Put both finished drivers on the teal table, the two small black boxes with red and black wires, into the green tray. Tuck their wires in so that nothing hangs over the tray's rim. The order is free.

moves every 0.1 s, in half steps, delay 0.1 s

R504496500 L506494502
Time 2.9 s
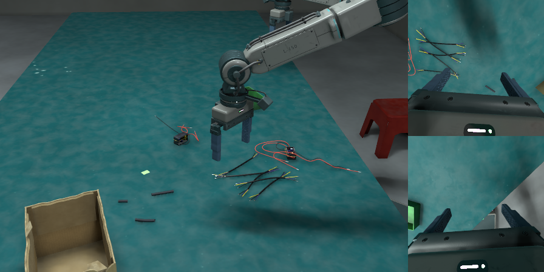C528 R577654748500600500565500576110e659603709 L514654515500600500435500424110e597561523

E498490
E494467
R502498500 E490441
E488427
L506496500 E489436
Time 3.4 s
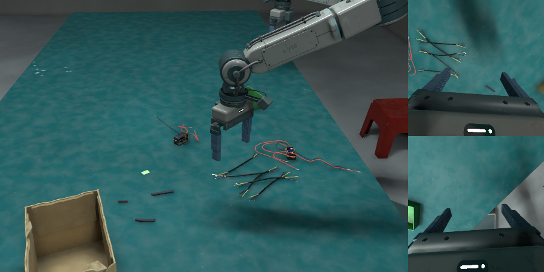C528 R577654748500600500565500576110e659603710 L514654515500600500435500424110e597561523

hold
hold
hold
hold
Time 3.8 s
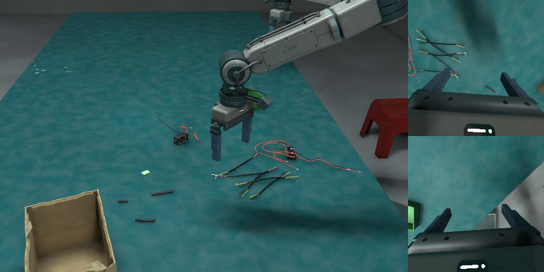C528 R577654748500600500565500576110e659603710 L514654515500600500435500424110e597561523

hold
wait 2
L511504543500464500482
L517514585500426500466
L527522618500398502500
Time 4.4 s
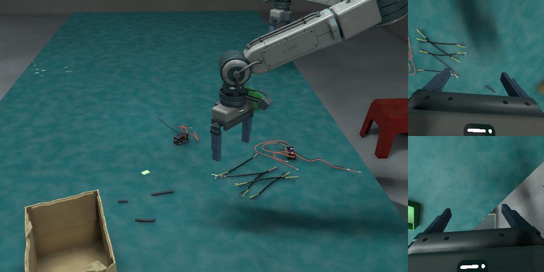C528 R577654748500600500565500576110e659603710 L515656520500600500449500414110e597561523

L535522623500390502460
L545524620500388502462
L554526613502386500472
L564528608502386500500
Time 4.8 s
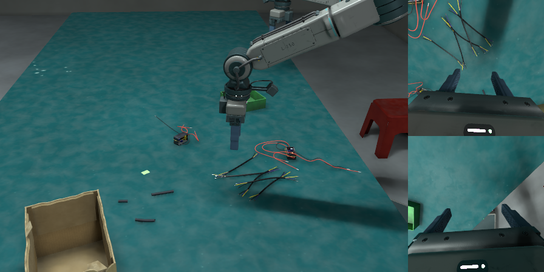C528 R577654749500600500565500576110e659603710 L521660541499600500511500401050e598560522

L573528601502386500492
L585528596500386500500
L596528588500386500495
L611528581502386502500
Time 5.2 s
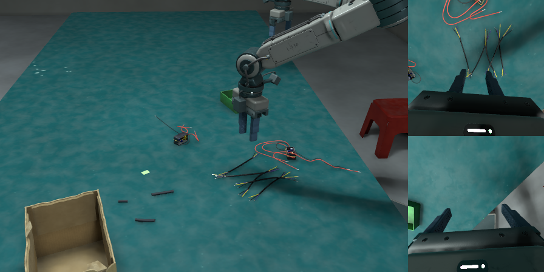C528 R577654748500600500565500576110e659603709 L534666557500600499570500428037e601561521

L625530573502386502500
L642532565502388500500
L645532555502394500500
L609520537502424500500
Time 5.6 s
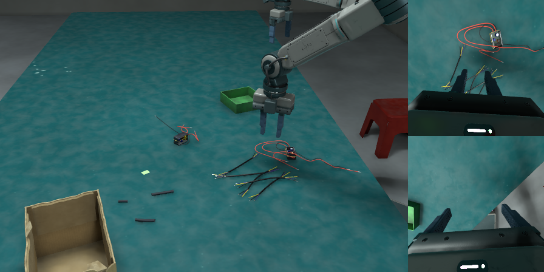C528 R577654748500600500565500576110e659603710 L553671568499600500597501477037e603558518

L558508518502458500500
hold
R502498500
L502496500
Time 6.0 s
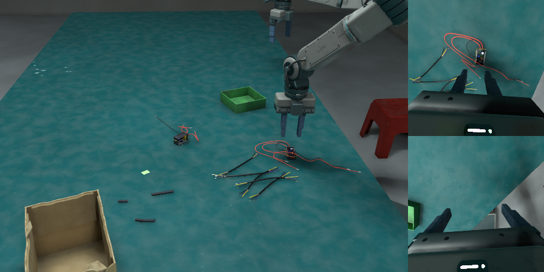C528 R577654748500600500565500576110e659603710 L563674571499600500600501503037e604558517

L504496500
hold
L507506509
L509526527
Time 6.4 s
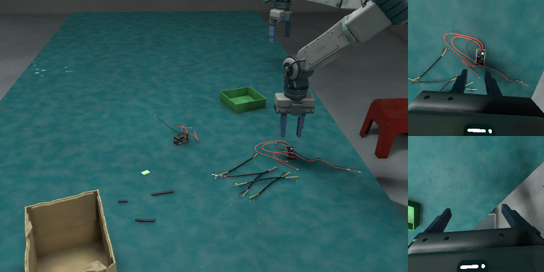C528 R577654748500600500565500576110e659603709 L563674571500600500600500503037e605559517

L513546545
L514556557
L514560553
L510562539
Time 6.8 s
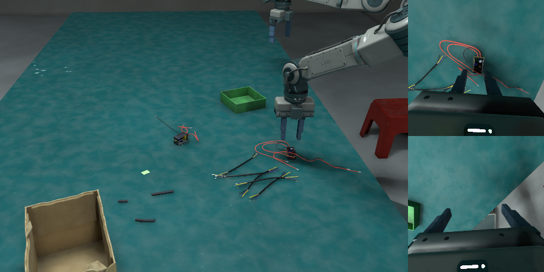C528 R577654748500600500565500576110e659603709 L564683579500600501600500503037e620586520

L506558519
L504550502
L503538494
hold
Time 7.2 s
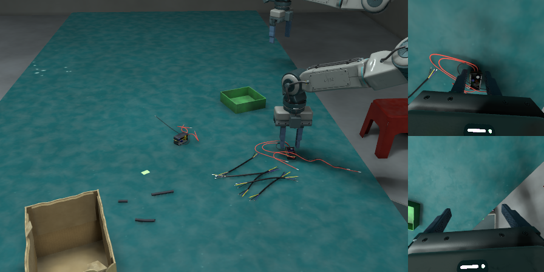C528 R577654749500600500565500576110e659603710 L565692581500600500600500503037e626599526

hold
L502498498
L502496500498502500463
hold
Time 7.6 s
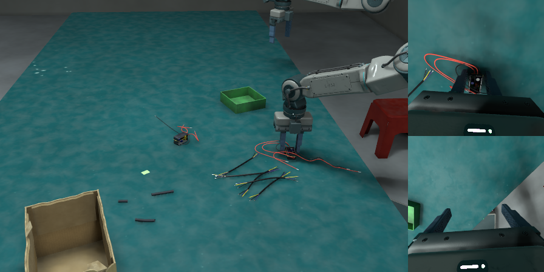C528 R577654748500600500565500576110e659603709 L565694581500600500600500503037e627600527

L502496500500500500500
hold
hold
hold
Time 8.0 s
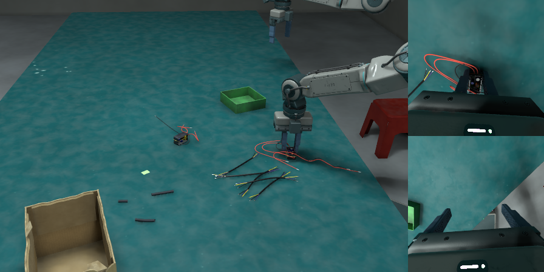C528 R577654748500600500565500576110e659603709 L565693581500600500600500503027e627600527

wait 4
L504494502
hold
hold
hold
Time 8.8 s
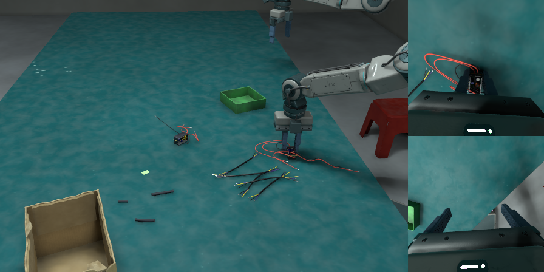C528 R577654748500600500565500576110e659603709 L565693581500600500600500503027e627599526

L496452515
L487408532
L479374549
L475368563500500500500
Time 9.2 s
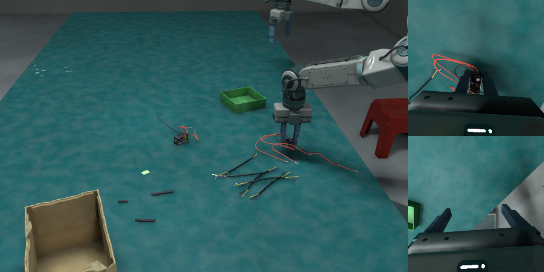C528 R577654748500600500565500576110e659603709 L563679586500600500600500503027e621592524

L464374580
L454384595
L445394608
L440402619
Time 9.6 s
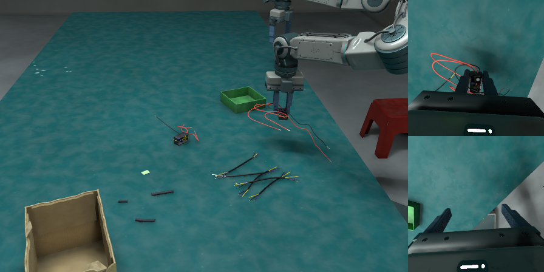C528 R577654748500600500565500576110e659603709 L556662600500600500600500503027e612593529

L437410627
L434420634
L431432640500500502500
L429442644
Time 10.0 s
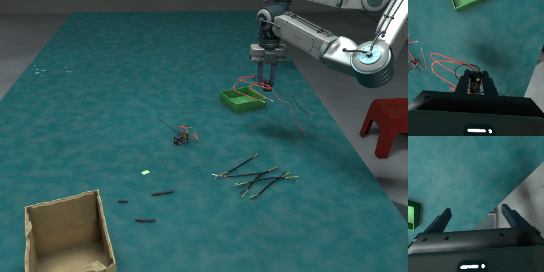C528 R577654748500600500565500576110e659603709 L542647624500600501600500503027e605612556

L426456651
L424468653502500502500
L422480657502502504500
L422488657
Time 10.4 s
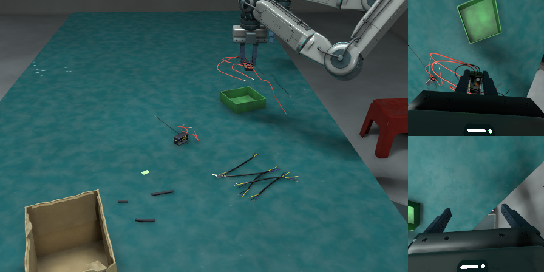C528 R577654749500600500565500576110e659603709 L529642650500600502600500503027e597619593

L420492657
L420494657502500504500
L418496658503500506500
L420496655
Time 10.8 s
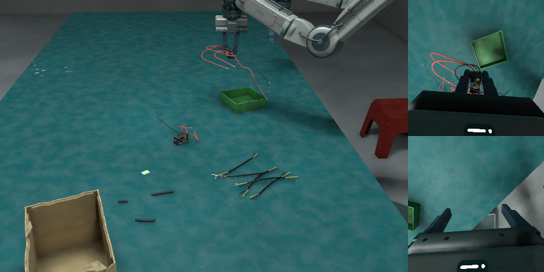C528 R577654749500600500565500576110e659603709 L517642674499600503600501503027e590611623

L429494642503500506500
L437494627
L447492608504502504500
L467492572
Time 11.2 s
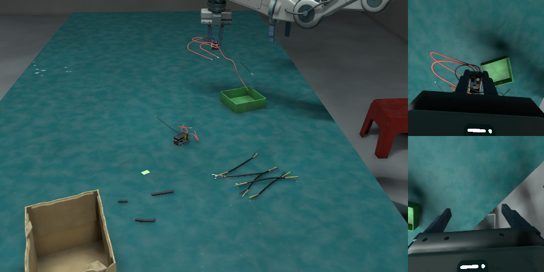C528 R577654749500600500565500576110e659603709 L505642696498600503600502503027e583591645

hold
hold
L502494500500500502500
hold
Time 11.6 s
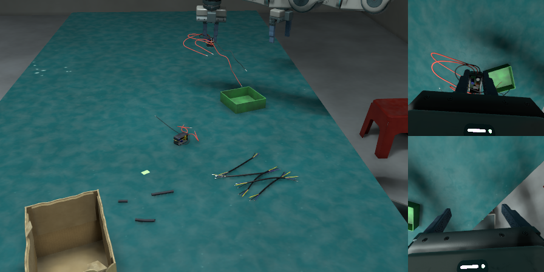C528 R577654749500600500565500576110e659603709 L502642700497600504600503502027e581586648

hold
L504496502
hold
hold
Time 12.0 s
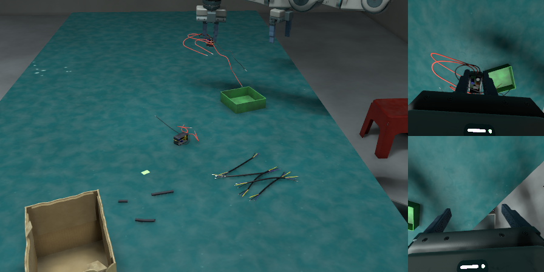C528 R577654749500600500565500576110e659603709 L502642701497600504600503502027e581585649

hold
L506496497
R504504496e496502504 L506502497e496498504
R504518496e496516504 L504516500e496510504
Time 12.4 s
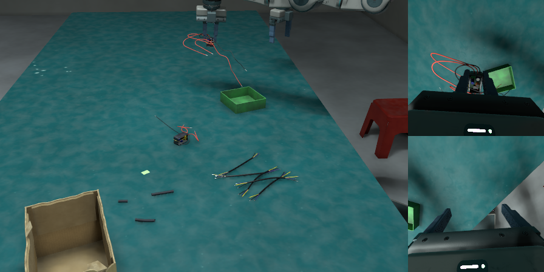C528 R577654749500600500565500576110e659603709 L502642701496600504600503502027e581586648

R504536496e496534504 L504534500e496526504
R502554496e498546504 L504550500e496538504
R502566496e499550506 L504564500e496544504
R502564498e499550506 L504560500e496544504
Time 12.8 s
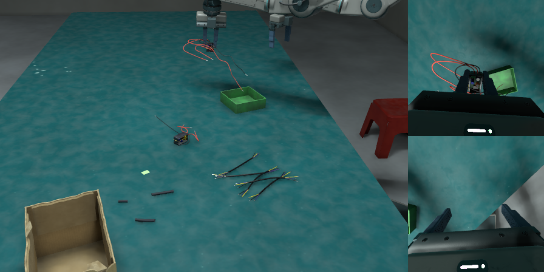C528 R577664749500600500565500576110e659610709 L502652701497600504600503502027e581593649

R504558498e499550506 L504556500e496542504
R504552498e499550506 L504546500e496542504
R504550498e496550504 L504546498e496544504
R504552498e496550504 L504548498e496546504
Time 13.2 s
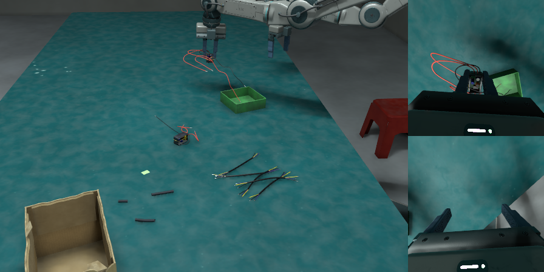C528 R577673749500600500565500576110e659620709 L502661701497600504600503502027e581602649

R504552498e496550504 L504550498e496546504
R502546498e496548504 L504546500e496544504
R502534498e496544504 L504532500e496540504
L504514500
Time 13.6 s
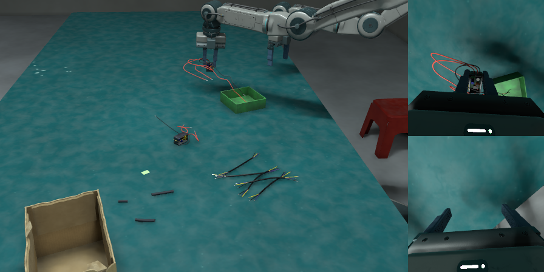C528 R577681749500600500565500576110e659629709 L502669701497600504600503502027e581611649

hold
hold
hold
hold
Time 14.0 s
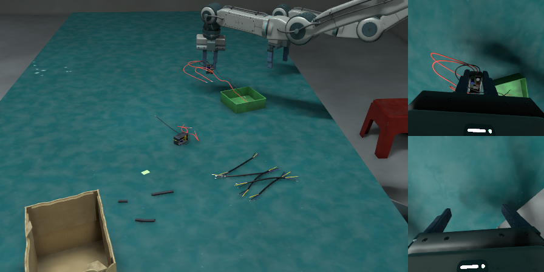C528 R577681749500600500565500576110e659630709 L502669701497600504600503502027e581613649

hold
hold
L508498497500504500500
L531500489502524500500
L558506478502548500500
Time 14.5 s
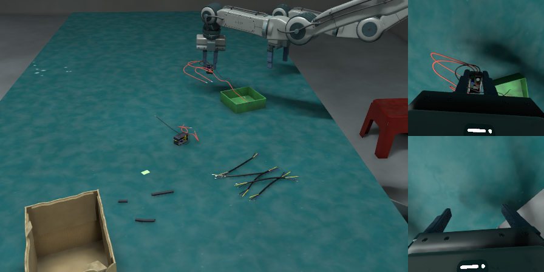C528 R577682749501600500565500576110e659630709 L504669700497600505600503495027e582615648

L577510470504564500500
L585512465504572502500
L587510465506572501500
R502496498 L587510465506572503500
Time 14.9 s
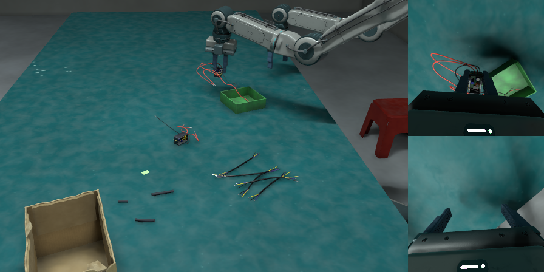C528 R577681749500600500565500576110e659630709 L518672695498600509590506456027e591632639

L585510465507570505500
L585510463507572505500
L580508455505578506500
L577504447503584508500
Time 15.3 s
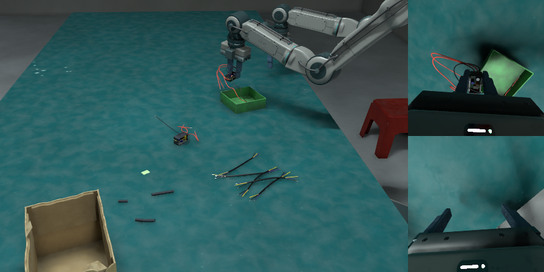C528 R577681749500600500565500576110e659630709 L530673689499599513568510427027e600644629

L570500440503588508500
L568498436503592508500
L565496433503594508500
L559500435503592508500
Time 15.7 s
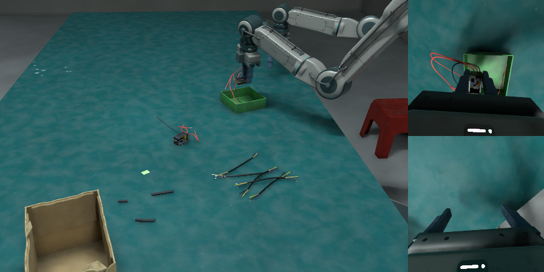C528 R577681749500600500565500576110e659630709 L542674677501599515515514402027e606652618

L535518452508572503500
L505540475513546495500
L478558498515524488500
L463564510515516490500
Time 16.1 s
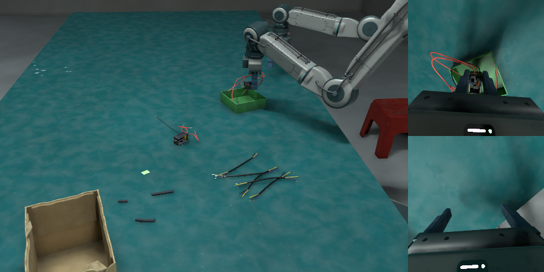C528 R577681748500600500565500576110e659630709 L543679673508598519490520403027e607653609

L463552508513536505500
L468538499509564523500
L473524493504588536500
L475518489501598542500
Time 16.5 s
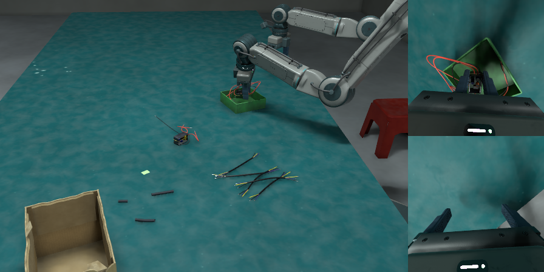C528 R577681749500600500565500576110e659630709 L536688674505597522453522415027e605652608

L473516491497600543500
L471516491495600543500
L469514495490600541500
L469512495488602538500
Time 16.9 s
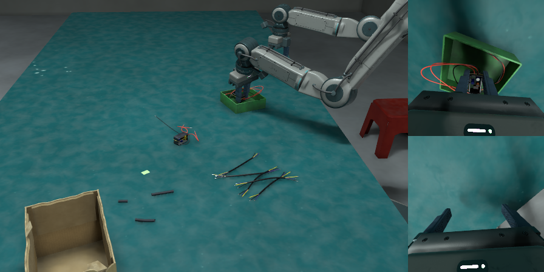C528 R577681749500600500565500576110e659630709 L531691672494598519410503456027e606653608

L472508501483604530500
L474504505480604522500
L479500510475604511500
L479498512472604503500
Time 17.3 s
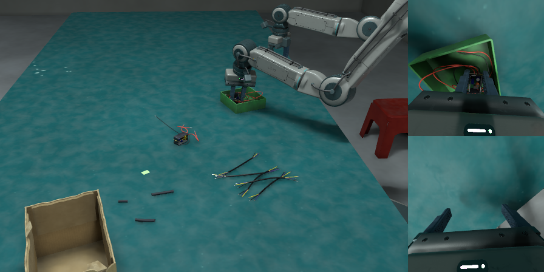C528 R577681748500600500565500576110e659630709 L527692673492599512402491515027e605652613

L482498516471606495500
L484498518473600493500
L489498513481572494500
hold
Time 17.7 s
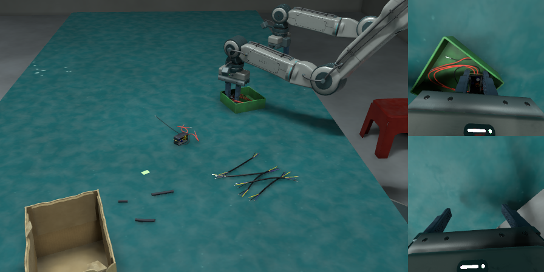C528 R577681749500600500565500576110e659630709 L523692676499600501422499562027e599646623

L502496502496514498500
hold
hold
hold
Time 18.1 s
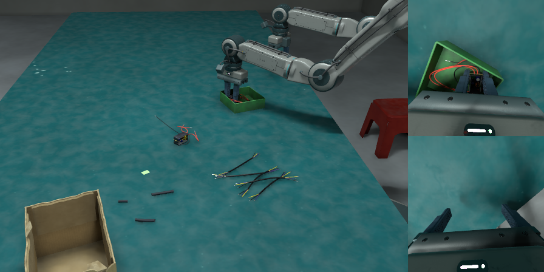C528 R577681749500600500565500576110e659630709 L524692676500600500424500565027e599645625

L502496502500500500510
L502496500500500500508
hold
hold
hold
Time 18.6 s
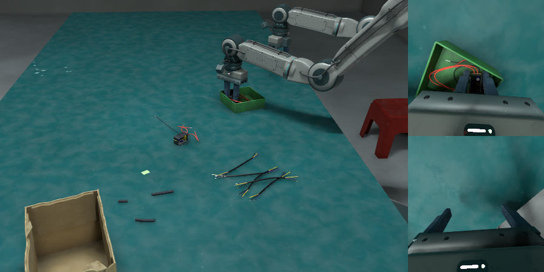C528 R577681749500600500565500576110e659630709 L524692676500600500424500565035e598645625

hold
L502484500
L504460500
L502436500
L502422496
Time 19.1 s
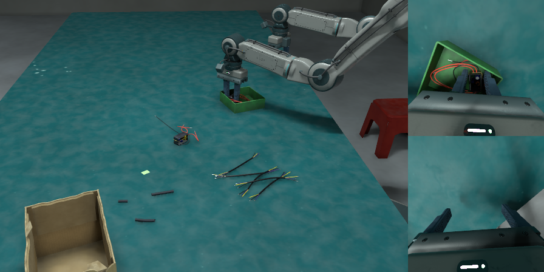C528 R577681749500600500565500576110e659630709 L524688676500600500424500565035e598645624

L487426473
L465440433
L440458394500500502500
L425474367
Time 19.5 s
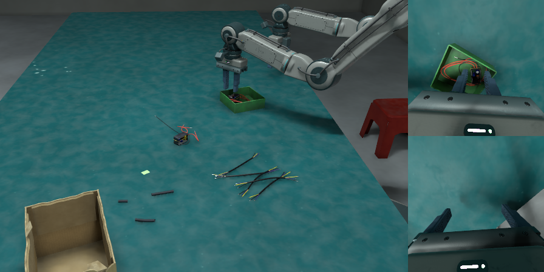C528 R577681749500600500565500576110e659630709 L519678667500600500424500565035e593642618

L420484356498500502497
L420486352
L420486352498502502500
L420486352
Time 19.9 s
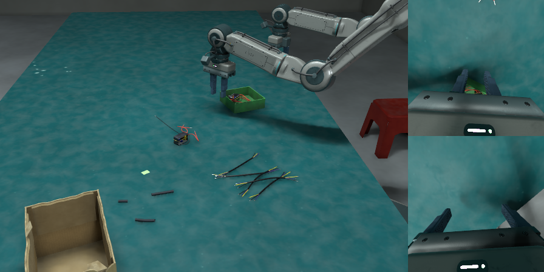C528 R577681748500600500565500576110e659630709 L505676643499600499424500565032e585636602

L418488350498502504500
L418488350
L418488350
L418486350498500502500
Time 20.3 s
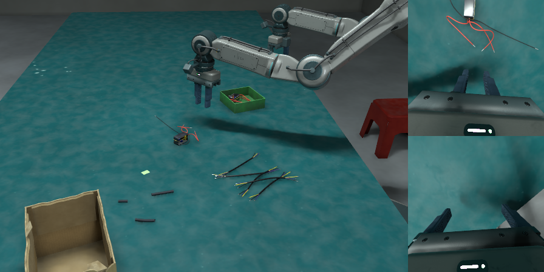C528 R577681748500600500565500576110e659630709 L492675621498600499425499566032e578627590

L434488376
L461490422
hold
hold
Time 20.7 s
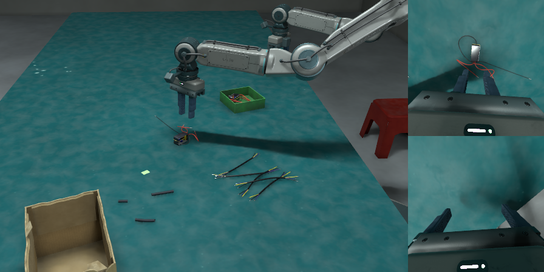C528 R577681748500600500565500576110e659630709 L482674603497600498425499566032e573619587

hold
hold
L490526481497502508500
L476556464494502515500
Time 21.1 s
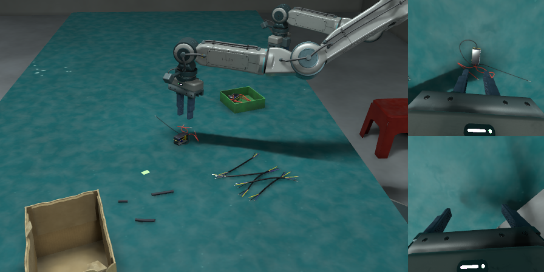C528 R577681748500600500565500576110e659630709 L481674602496600498425499566032e573619586

L471578459492502515500
L476580466493502513500
L486572481
L495560492
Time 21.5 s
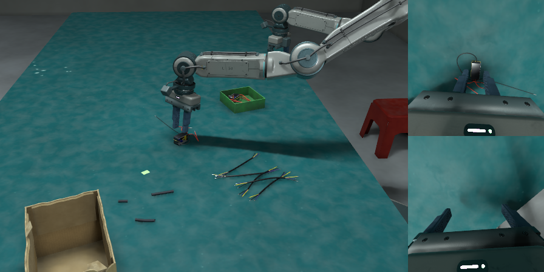C528 R577681748500600500565500576110e659630709 L477687596490599494426496567032e572619589

L500536502498500502500
hold
hold
L506496499500500502468
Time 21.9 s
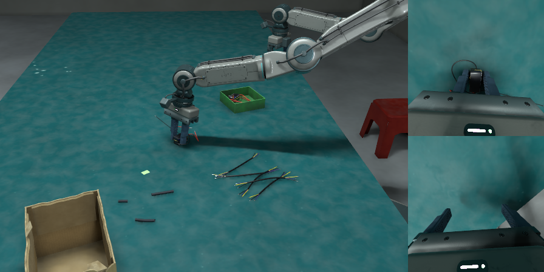C528 R577681749500600500565500576110e659630709 L476694596489599493426496567032e571617593

hold
hold
hold
L504494500
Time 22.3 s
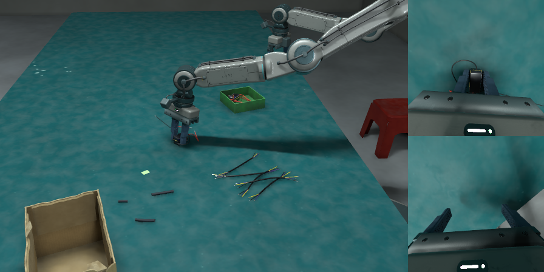C528 R577681748500600500565500576110e659630709 L476694596488599494426495567021e571618592

hold
hold
hold
L507444505
L509392511
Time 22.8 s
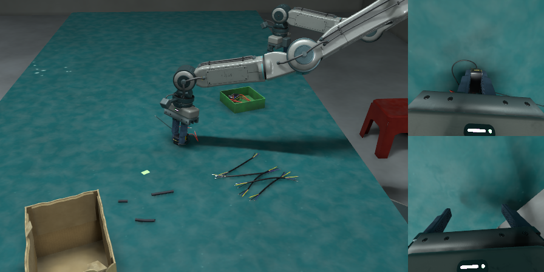C528 R577682749500600500565500576110e659630709 L476690596488599493426495567020e572618592

L510348515
L512336517
L512336517
L511338523502496500500
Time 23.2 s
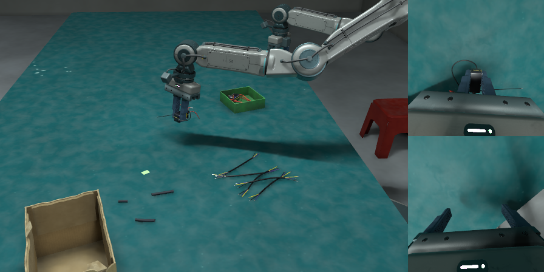C528 R577681748500600500565500576110e659630709 L477664599487599493426495567020e573619584

L516344540504476504500
L523356564511452507500
L531388587517424508500
L537424603521404508500
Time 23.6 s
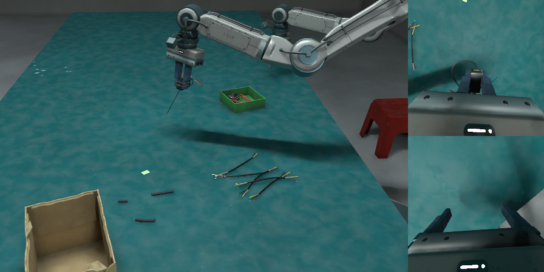C528 R577681748500600500565500576110e659630709 L481642610485599496410488542020e571615584

L540460612525392507500
L540480614527388505500
L540490612528388503500
L540492610530388501500
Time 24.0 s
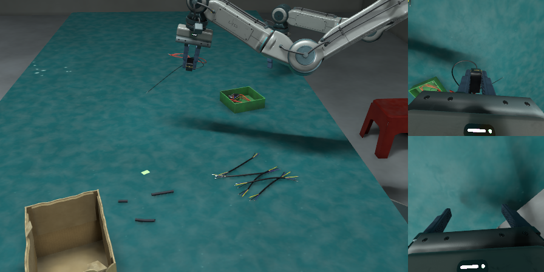C528 R577681749500600500565500576110e659630709 L487639629483599501404484478020e572619593

L540492610530386497500
L540492612530386495500
L540494612529386491500
L542494612529388489500
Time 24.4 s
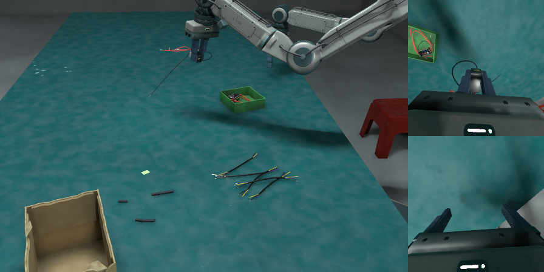C528 R577681749500600500565500576110e659630709 L493638647484599507439495421020e574623604

L542496610527388485500
L542494610524388483500
L542494612522388482500
L542494612520388480500
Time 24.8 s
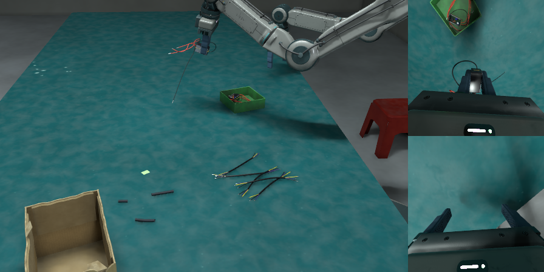C528 R577681749500600500565500576110e659630709 L499638664487599511491510401020e576624617

L544496612520388478500
L542494610516388476500
L544496610513386474500
L542494610509386475500
